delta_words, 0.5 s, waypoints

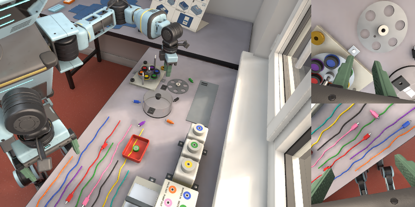R -237 533 270, 0 100 0, -74 0 -67, 110. L 95 651 831, 0 100 0, 21 0 -98, 35. Base. Camera 732, 4 73 68, 100 -6 0

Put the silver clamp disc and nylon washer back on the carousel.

R right 0 L right 62 down 34 near 18 cw 33 B500500500
